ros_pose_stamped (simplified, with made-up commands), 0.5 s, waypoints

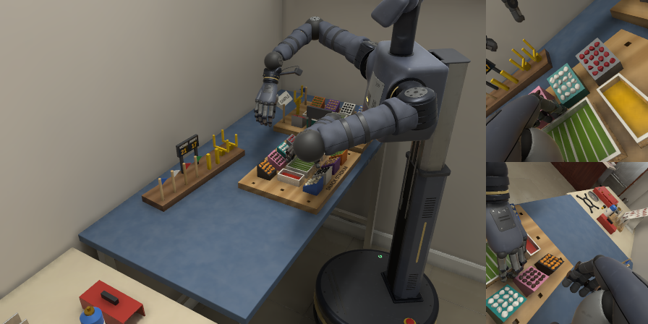R 451 -180 190, 0 0 -100, 35 94 0, 50, tips 15 14 124, 21 80 125, 4 79 125, -12 80 122, -28 83 110. L 333 -75 54, 0 0 -100, -81 59 0, 96, tips 15 9 124, 21 -103 125, 4 -103 125, -12 -104 122, -27 -99 105. Base. Camera 622 1395 976, -3 -85 -53, -100 6 -3
right_pose: {position: {x: 0.4507, y: -0.1799, z: 0.1897}, orientation: {x: 0.175, y: 0.985, z: 0.000, w: 0.002}}
right_gripper: {position: 0.0505}
right_thumb: {thumb_x: 0.0155, thumb_y: 0.0141, thumb_z: 0.1244}
right_index: {index_x: 0.0211, index_y: 0.0798, index_z: 0.1255}
right_middle: {middle_x: 0.0041, middle_y: 0.0793, middle_z: 0.1250}
right_ring: {ring_x: -0.0125, ring_y: 0.0803, ring_z: 0.1217}
right_little: {little_x: -0.0281, little_y: 0.0826, little_z: 0.1095}
left_pose: {position: {x: 0.3326, y: -0.0753, z: 0.0537}, orientation: {x: 0.452, y: -0.892, z: -0.001, w: 0.001}}
left_gripper: {position: 0.0960}
left_thumb: {thumb_x: 0.0146, thumb_y: 0.0094, thumb_z: 0.1238}
left_index: {index_x: 0.0209, index_y: -0.1031, index_z: 0.1251}
left_middle: {middle_x: 0.0042, middle_y: -0.1032, middle_z: 0.1252}
left_ring: {ring_x: -0.0122, ring_y: -0.1038, ring_z: 0.1215}
left_little: {little_x: -0.0274, little_y: -0.0990, little_z: 0.1051}
base: {forward: 0.0000, left: 0.0000, turn_left: 0.000}

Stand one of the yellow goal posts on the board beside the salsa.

right_pose: {position: {x: 0.4514, y: -0.1799, z: 0.1895}, orientation: {x: 0.175, y: 0.984, z: 0.000, w: 0.002}}
right_gripper: {position: 0.0713}
right_thumb: {thumb_x: 0.0157, thumb_y: -0.0123, thumb_z: 0.1234}
right_index: {index_x: 0.0154, index_y: 0.1052, index_z: 0.1237}
right_middle: {middle_x: 0.0062, middle_y: 0.0439, middle_z: 0.0758}
right_ring: {ring_x: -0.0099, ring_y: 0.0401, ring_z: 0.0701}
right_little: {little_x: -0.0215, little_y: 0.0381, little_z: 0.0671}
left_pose: {position: {x: 0.3328, y: -0.0756, z: 0.0544}, orientation: {x: 0.456, y: -0.890, z: -0.002, w: -0.001}}
left_thumb: {thumb_x: 0.0146, thumb_y: 0.0096, thumb_z: 0.1242}
left_index: {index_x: 0.0209, index_y: -0.1031, index_z: 0.1253}
left_middle: {middle_x: 0.0042, middle_y: -0.1034, middle_z: 0.1252}
left_ring: {ring_x: -0.0122, ring_y: -0.1033, ring_z: 0.1215}
left_little: {little_x: -0.0275, little_y: -0.1019, little_z: 0.1035}
